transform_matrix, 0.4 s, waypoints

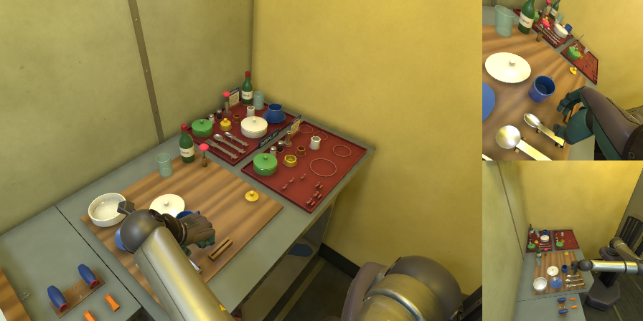R 523 18 53, 1 -1 -100, -23 -97 1, 25, tips 15 27 124, 24 67 126, 6 66 125, -10 40 66, -21 39 59. Base. Camera 256 357 707, 29 -69 -67, -92 -40 1
matrix: 0.972 -0.234 0.007 0.523 -0.234 -0.972 -0.014 0.018 0.010 0.012 -1.000 0.053; gripper: 0.025; thumb: 0.015 0.027 0.124; index: 0.024 0.067 0.126; middle: 0.006 0.066 0.125; ring: -0.010 0.040 0.066; little: -0.021 0.039 0.059
base: 0.000 0.000 0.000

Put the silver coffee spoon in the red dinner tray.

matrix: 0.954 -0.301 0.000 0.528 -0.301 -0.954 -0.002 0.047 0.001 0.002 -1.000 0.042; gripper: 0.026; thumb: 0.015 0.026 0.124; little: -0.021 0.040 0.059
